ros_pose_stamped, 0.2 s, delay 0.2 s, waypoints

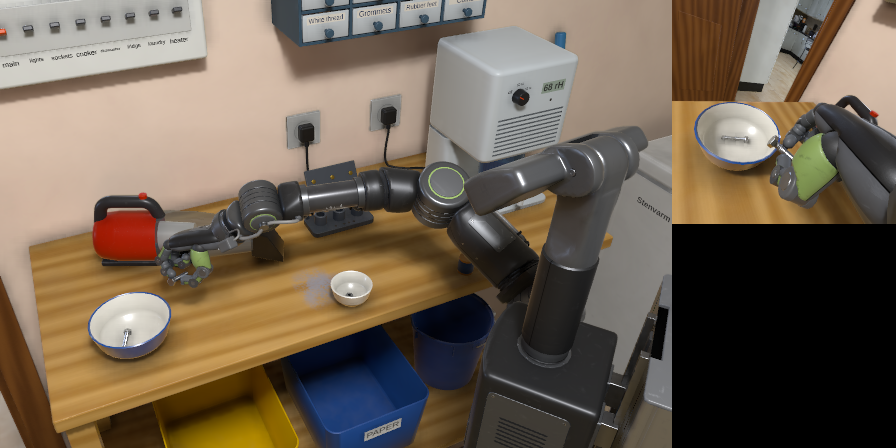R 659 24 985, 12 35 -93, 99 5 15, 4, tips 18 36 96, 22 62 96, 7 50 63, -12 47 57, -26 45 52. Camera 25 653 1722, 37 -72 -58, -89 -46 1
pose: {position: {x: 0.6593, y: 0.0237, z: 0.9847}, orientation: {x: -0.668, y: -0.721, z: -0.171, w: 0.074}}
gripper: {position: 0.0039}
thumb: {thumb_x: 0.0183, thumb_y: 0.0358, thumb_z: 0.0964}
index: {index_x: 0.0216, index_y: 0.0617, index_z: 0.0961}
middle: {middle_x: 0.0066, middle_y: 0.0501, middle_z: 0.0630}
ring: {ring_x: -0.0117, ring_y: 0.0472, ring_z: 0.0568}
little: {little_x: -0.0263, little_y: 0.0455, little_z: 0.0523}

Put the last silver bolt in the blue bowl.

pose: {position: {x: 0.6996, y: 0.0925, z: 0.9590}, orientation: {x: -0.601, y: -0.789, z: -0.122, w: -0.026}}
gripper: {position: 0.0000}
thumb: {thumb_x: 0.0194, thumb_y: 0.0402, thumb_z: 0.0940}
index: {index_x: 0.0223, index_y: 0.0598, index_z: 0.0948}
middle: {middle_x: 0.0066, middle_y: 0.0501, middle_z: 0.0629}
ring: {ring_x: -0.0117, ring_y: 0.0462, ring_z: 0.0573}
little: {little_x: -0.0262, little_y: 0.0455, little_z: 0.0523}
